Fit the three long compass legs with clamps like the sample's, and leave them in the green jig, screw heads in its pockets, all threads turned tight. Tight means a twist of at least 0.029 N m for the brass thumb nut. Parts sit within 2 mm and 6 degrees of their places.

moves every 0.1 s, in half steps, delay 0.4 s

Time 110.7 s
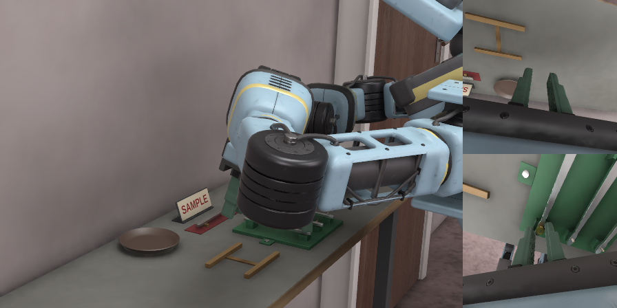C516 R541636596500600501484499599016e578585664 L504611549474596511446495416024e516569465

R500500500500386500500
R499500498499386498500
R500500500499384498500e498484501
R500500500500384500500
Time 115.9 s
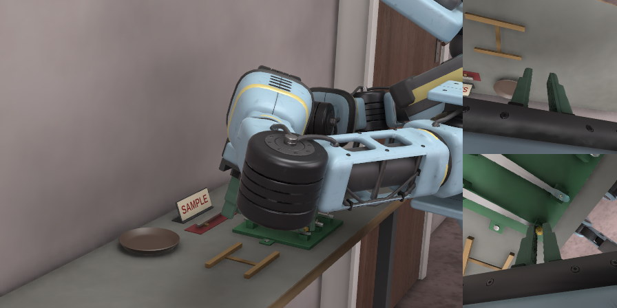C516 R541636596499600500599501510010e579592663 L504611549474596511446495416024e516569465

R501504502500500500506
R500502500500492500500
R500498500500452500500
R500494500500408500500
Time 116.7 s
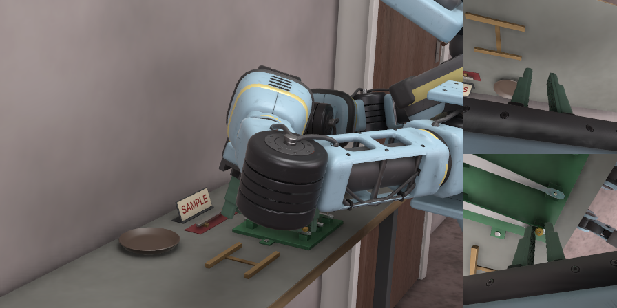C516 R541636596500600500599500514016e579592663 L504611549474596511446495416024e516569465

R500500500499384498500
R500500500500384500500
R499500498498386501500
R500500500499384498500
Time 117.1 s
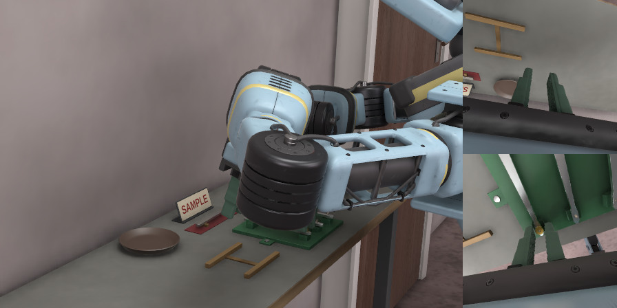C516 R541636596500600501556499583016e578588663 L504611549474596511446495416024e516569465

R500500500499384498500
R499500498500384500500
R500500500500384500500e498482501
R500500500500386500500
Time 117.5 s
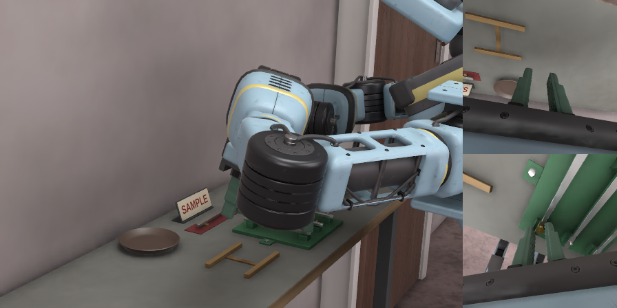C516 R541636596500600500473499596016e578585664 L504611549474596511446495416024e516569465

R500500500499384498500
R500500500499386498500
R500498500500386500500
R500500500500384500500
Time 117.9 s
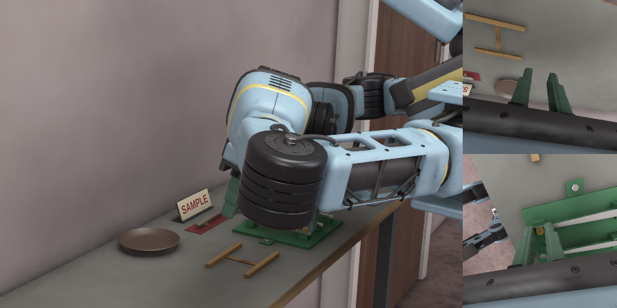C516 R541636596500600501409500542016e577582664 L504611549474596511446495416024e516569465

R500502500500382500500
R500502500499384498500
R500500500499386498500
R500500500500386500500
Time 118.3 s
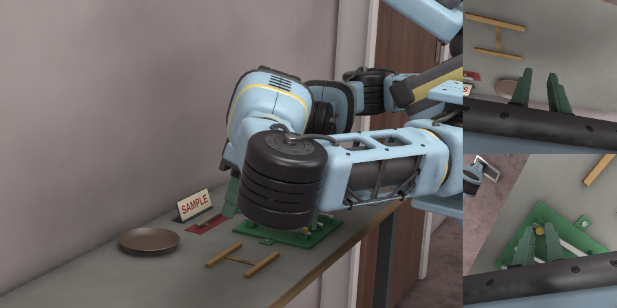C516 R541636596500600501409500460016e577580664 L504611549474596511446495416024e516569465

R500500500500384500500
R500500500500384500500
R500500500500384500500e499488498
R500500500500392500500
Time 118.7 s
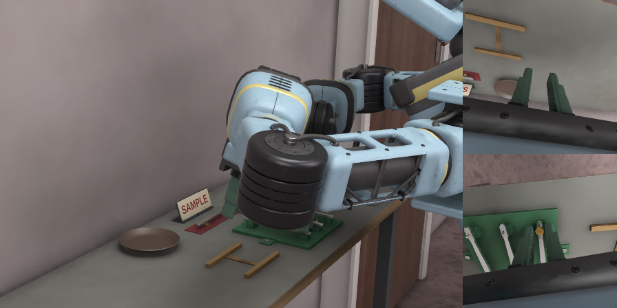C516 R541636596500600500472500404016e577579664 L504611549474596511446495416024e516569465

R500500500500432500500
hold
R500500500500496500500
hold
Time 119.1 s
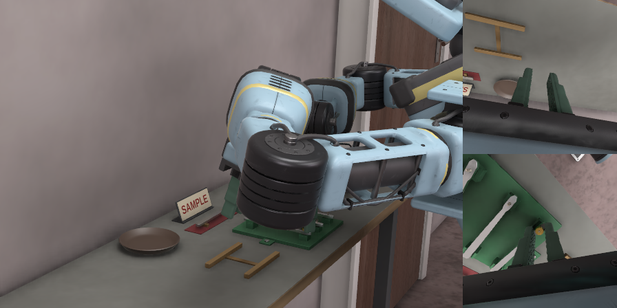C516 R541636596500600500554500416016e577577664 L504611549474596511446495416024e516569465

hold
R500500500500502500484
hold
R500500500500500500500
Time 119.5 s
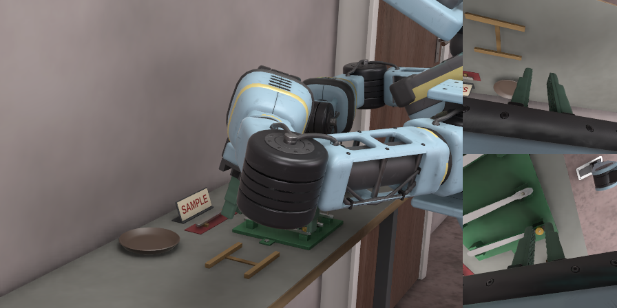C516 R541636596500600500577500436016e577576664 L504611549474596511446495416024e516568465

hold
R500500500500508500500
R500502500500548500500
R500504500500590500500
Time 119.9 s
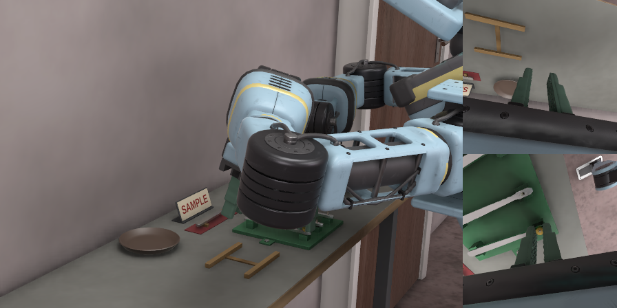C516 R541636596500600500577500436010e577576664 L504611549474596511446495416024e516568465

R500504500500610500500
R500504500500616500500
R500506500500616500500
R500506500500616500500
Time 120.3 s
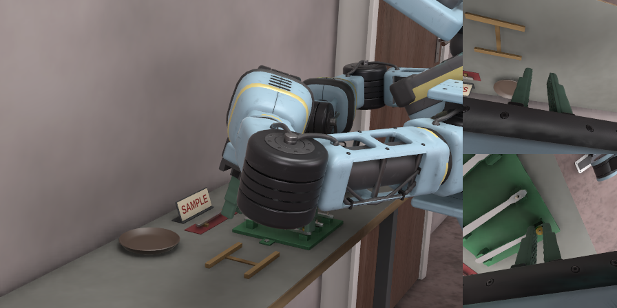C516 R541636596500600500559500419010e577577664 L504611549474596511446495416024e516568465

R500506500500616500500
R502506499500616500500e500504500
R502506499500616500500
R502506499500616500500
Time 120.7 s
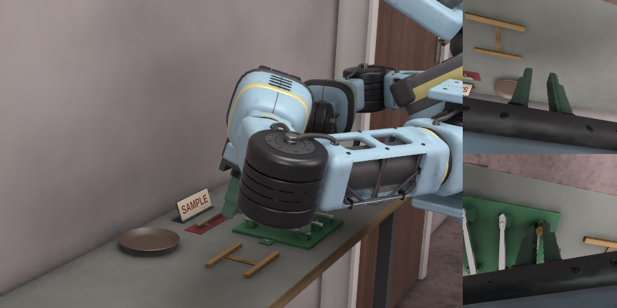C516 R541636596500600500478500402010e577579664 L504611549474596511446495416024e516568465

R502506499500616500500
R502506499500616500500
R502506499500616500500
R502506499500614500500
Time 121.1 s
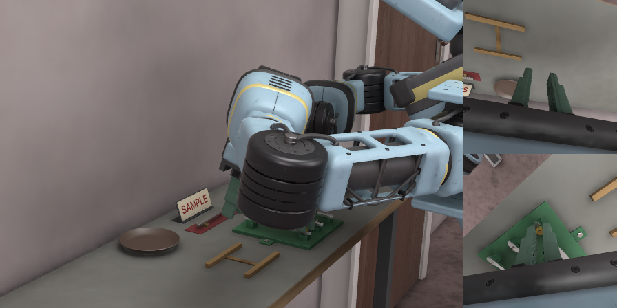C516 R541636596500600501412500453010e577580664 L504611549474596511446495416024e516569465

R502506499500616500500
R500506500500616500500
R500506500500616500500
R500506500500616500500
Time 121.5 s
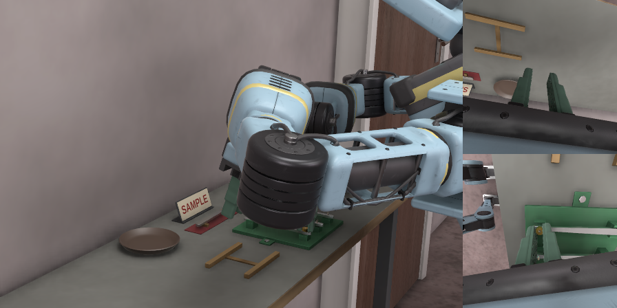C516 R541636596500600501407500536010e578582664 L504611549474596511446495416024e516569465

R502506499500614500500
R500508500500616500500
R500508500500616500500
R500508500500616500500
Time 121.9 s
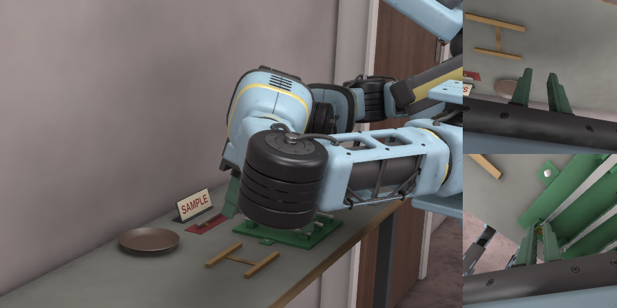C516 R541636596500600501467499594010e578585664 L504611549474596511446495416024e516569465

R500508500500616500500
R500508500500616500500
R501506502500616500500
R501504502500608500500
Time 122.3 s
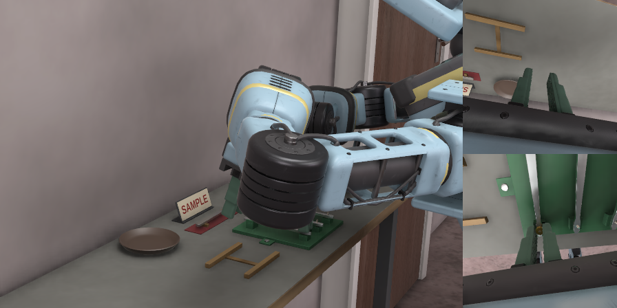C516 R541636596500600500550500587010e578588663 L504611549474596511446495416024e516569465

R501504502502568499500
R502504499502526499500
hold
hold
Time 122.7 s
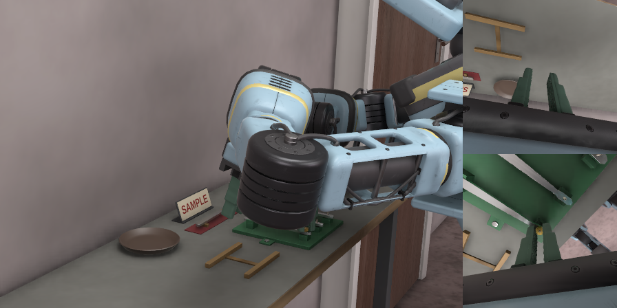C516 R541636596499600500598501519010e579593663 L504611549474596511446495416024e516569465

R501504502499498498510
R501504502499498498506
R500502500500492500500
R500496500500454500500
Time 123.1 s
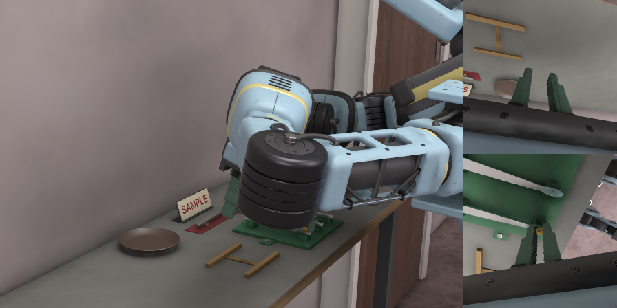C516 R541636596500600501600500499010e579594662 L504611549474596511446495416024e516569465

R500494500500412500500
R500496500500390500500
R500498500500388500500
R500500500499388498500
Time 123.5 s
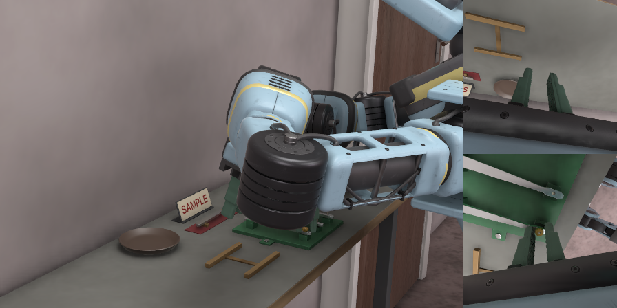C516 R541637596500600501600500505016e579594662 L504611549474596511446495416024e516569465

R500500500499386498500
R500500500500388500500
R499500498500388500500
R500500500499386498500
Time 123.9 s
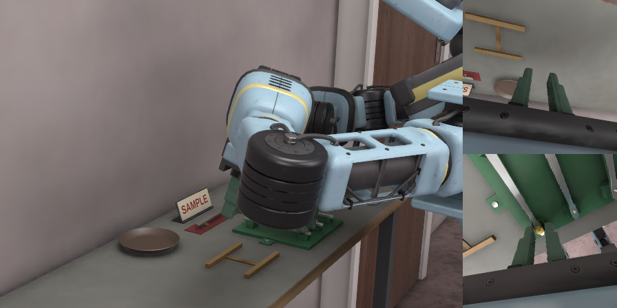C516 R541636596500600501566500575016e579590663 L504611549474596511446495416024e516569465

R500500500499386498500e498480504
R500500500498388501500
R500498500500388500500
R500500500500388500500
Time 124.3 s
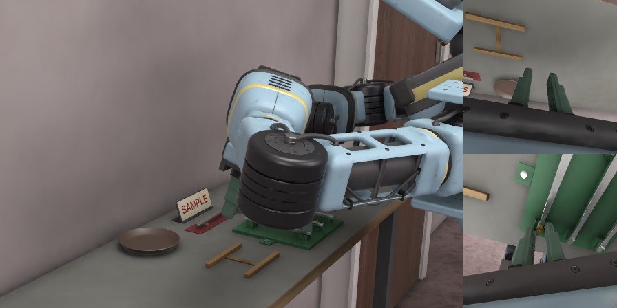C516 R541636596500600501488499599016e578587663 L504611549474596511446495416024e516569465

R499500498499388498500
R500500500499388498500
R500500500500388500500
R500500500500388500500
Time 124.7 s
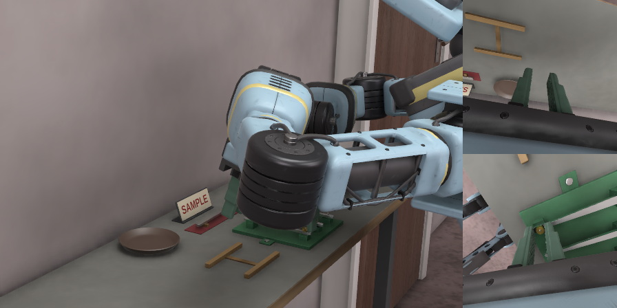C516 R541636596500600501417500556016e578583664 L504611549474596511446495416024e516569465

R500500500500388500500
R500500500500388500500
R500502500499388498500
R500502500499386498500
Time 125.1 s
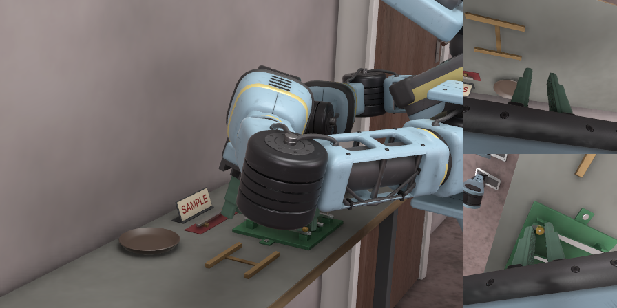C516 R541636596500600501403500476016e577581664 L504611549474596511446495416024e516569465

R500500500500386500500
R500500500500388500500
R500500500500388500500
R500500500500388500500
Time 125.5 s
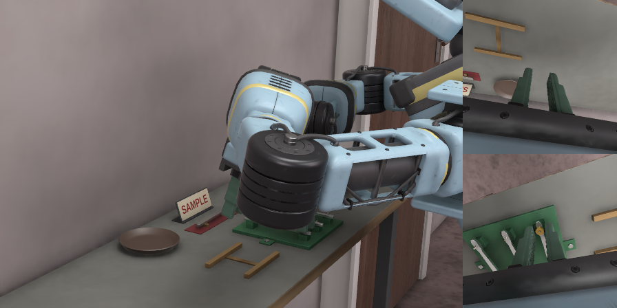C516 R541636596500600500453500412016e577580664 L504611549474596511446495416024e516569465

R500500500500394500500
R500500500500434500500e498490497
hold
R500500500500496500500
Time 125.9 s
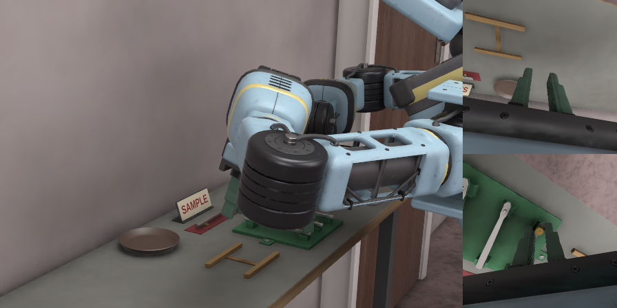C516 R541636596500600500535500406016e577578664 L504611549474596511446495416024e516569465

R500500500
hold
R500500500500502500484
hold
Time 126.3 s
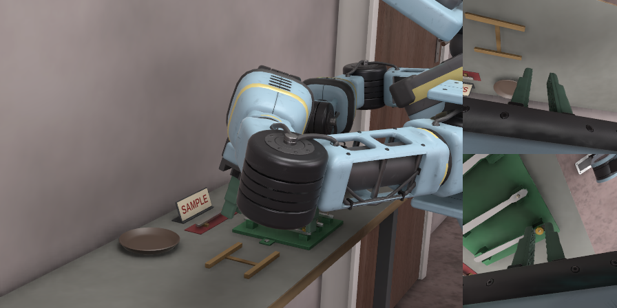C516 R541636596500600500569500427016e577577664 L504611549474596511446495416024e516569465

hold
hold
R500500500500496500500
R500500500500482500500
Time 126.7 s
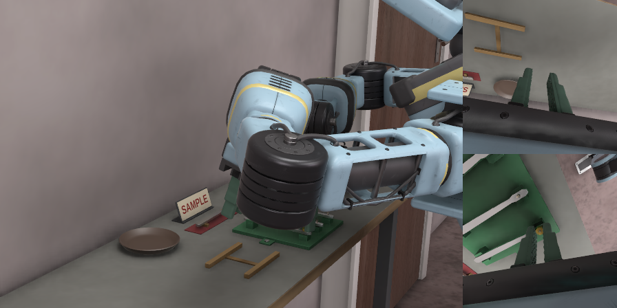C516 R541636596500600500568500427011e577577664 L504611549474596511446495416024e516569465

R500500500500470500500
R500504500500478500500
R500506500500500500500
R500508500500546500500
R500508500500592500500
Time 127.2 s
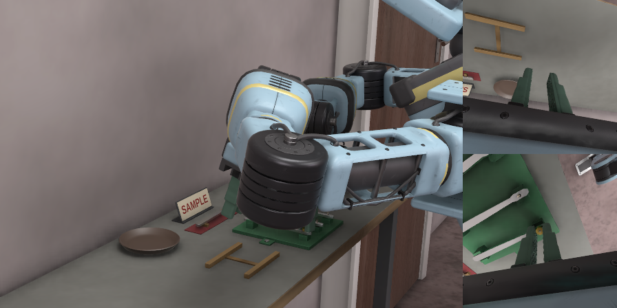C516 R541636596500600500572500431010e577577664 L504611549474596511446495416024e516569465

R500508500500614500500
R500508500500618500500
R500508500500618500500
R500508500500618500500
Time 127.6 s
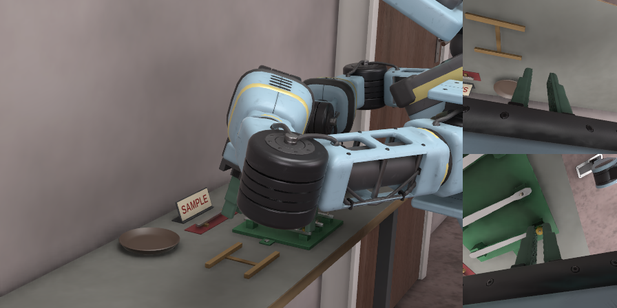C516 R541636596500600500569500428010e577577664 L504611549474596511446495416024e516569465

R500508500500616500500
R500508500500618500500
R500508500500618500500
R500508500500618500500e501506502
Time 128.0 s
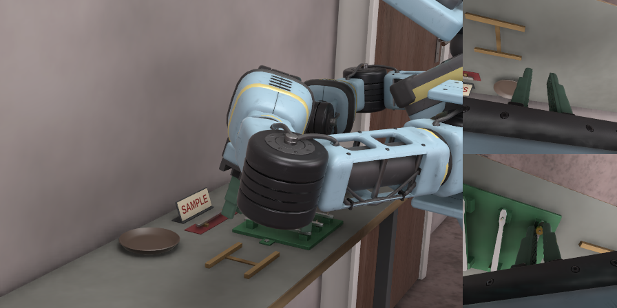C516 R541636596500600500491500400010e577579664 L504611549474596511446495416024e516569465

R500508500500620500500e501506502
R500508500500618500500e503514500
R500508500500618500500
R500508500500618500500
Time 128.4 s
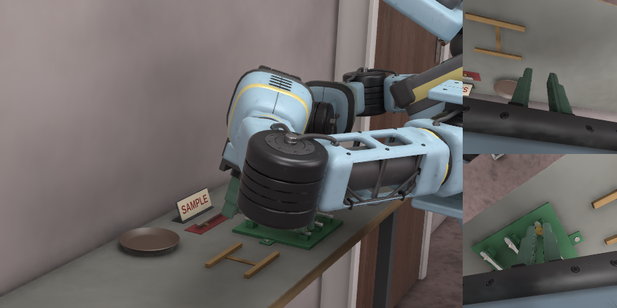C516 R541636596500600501419500441010e577581664 L504611549474596511446495416024e516569465

R500508500500618500500
R500508500500618500500
R500508500500618500500
R500508500500618500500
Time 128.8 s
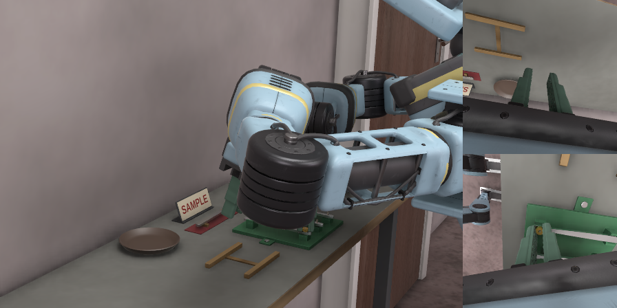C516 R541636596500600501403500524010e578583664 L504611549474596512446495416024e516568465

R500508500500618500500
R500508500500618500500
R501508502502618499500
R501508502502620499500
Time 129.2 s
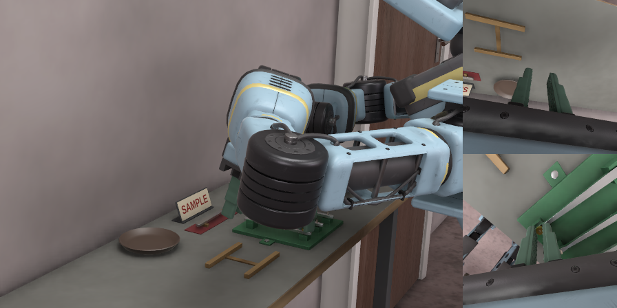C516 R541636596500600500456500590010e578586664 L504611549474596511446495416024e516569465

R501510502500620500500
R501510502500620500500
R501510502502618499500
R501510502502612499500
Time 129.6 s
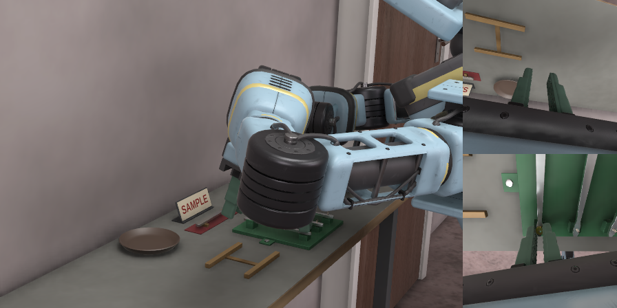C516 R541636596500600500539500592010e579590663 L504611549474596511446495416024e516569465

R501510502502572499500
hold
hold
hold
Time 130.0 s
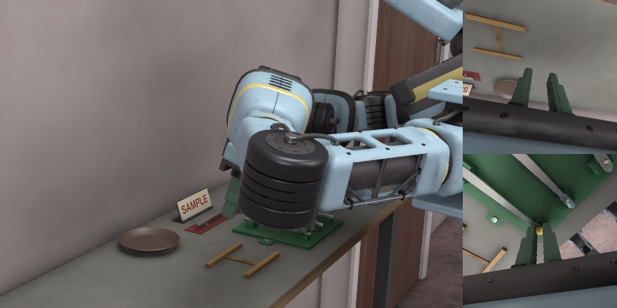C516 R541636596499600500596500529010e579594662 L504611549474596511446495416024e516569465

R501504502
R501502502500502500510
R501500502500502500508
hold
hold
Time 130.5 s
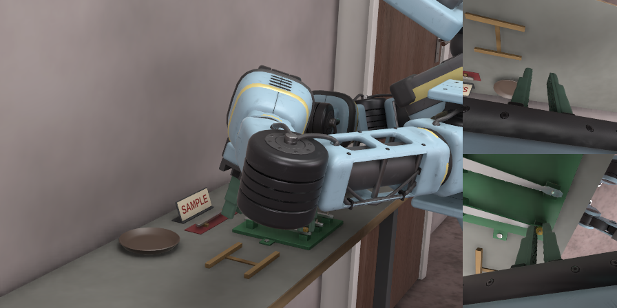C516 R541636596500600500600500499010e579596661 L504611549474596511446495416024e516569465

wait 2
R499492498e495484504
R500480500e492472503
R501464502e492456509
R503454508500494503500e495440516
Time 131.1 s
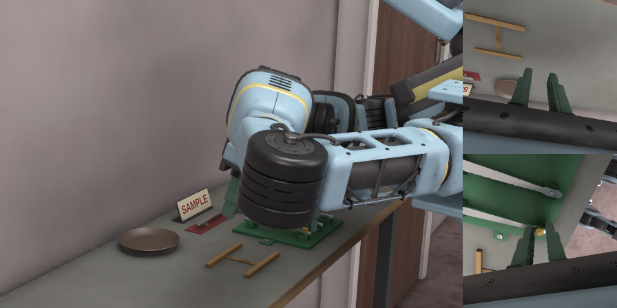C516 R541636596500600500600500498018e580596662 L504611549474596511446495416024e516569465

R508464537502472509500e515442544
R515478569505448516500e540462570
R521494590509434518500e559484581
R523502596512428519500e572488586
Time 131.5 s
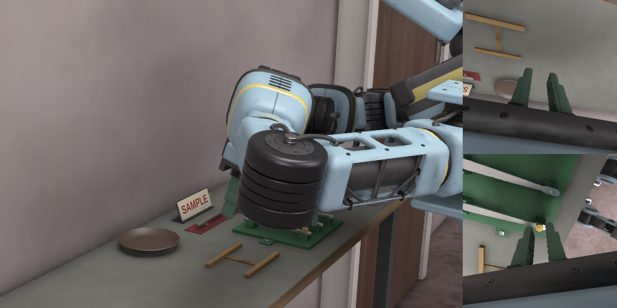C516 R541632596500600501600500498018e578590663 L504611549474596511446495416024e516569465

R521504594513428518500
R523506596516426515500
R523506596518428511500
R523506596519428505500
